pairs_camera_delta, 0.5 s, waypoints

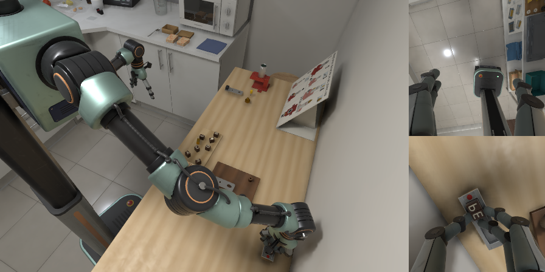R 233 370 804, -7 64 76, -68 -59 43, 14, tips 0 -17 145, 12 20 147, -12 8 144. L -325 -241 1248, -3 65 76, 76 50 -40, 126, tips 0 75 145, 12 -74 147, -12 -74 147. Base. Camera 1789, 3 -65 -76

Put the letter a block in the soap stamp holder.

R: position x=+4 y=-37 z=-1 rotation rx=+0.1 ry=-0.4 rz=-0.3 grip=+10 thumb thumb_x=+0 thumb_y=-5 thumb_z=+0 index index_x=+0 index_y=+0 index_z=+0 middle middle_x=+0 middle_y=+11 middle_z=+2 | L: position x=+0 y=+0 z=+0 rotation rx=+0.0 ry=+0.1 rz=+0.0 | base forward=+0 left=+0 turn_left=+0.0
